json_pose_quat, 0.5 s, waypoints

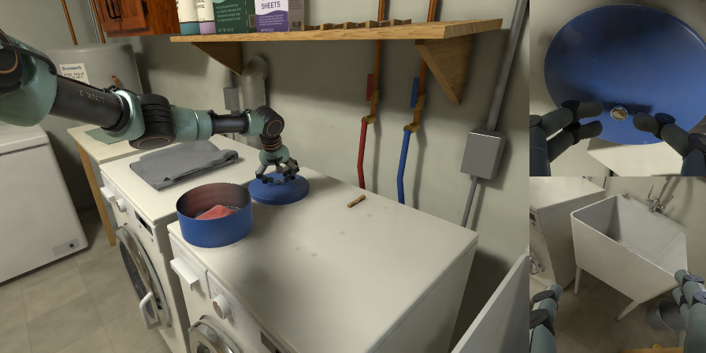R 641 -263 163, 44 72 -54, 89 -29 35, 126, tips 0 -75 146, 12 74 147, -12 74 147. L 394 807 36, 7 36 -93, -97 -18 -14, 30, tips 0 24 130, 12 -23 131, -12 -23 130. Camera 466 -114 492, -11 90 -43, 99 10 -6
{"right": {"position": [0.641, -0.263, 0.163], "rotation": [0.140, -0.656, -0.581, -0.461], "gripper": 0.126, "thumb": [0.000, -0.075, 0.146], "index": [0.012, 0.074, 0.147], "middle": [-0.012, 0.074, 0.147]}, "left": {"position": [0.394, 0.807, 0.036], "rotation": [0.165, -0.762, 0.620, 0.090], "gripper": 0.030, "thumb": [0.000, 0.024, 0.130], "index": [0.012, -0.023, 0.131], "middle": [-0.012, -0.023, 0.130]}}

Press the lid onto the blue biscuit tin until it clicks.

{"right": {"position": [0.640, -0.263, 0.163], "rotation": [0.140, -0.656, -0.581, -0.462]}, "left": {"position": [0.394, 0.807, 0.027], "rotation": [0.166, -0.761, 0.620, 0.090], "index": [0.012, -0.023, 0.130], "middle": [-0.012, -0.023, 0.131]}}
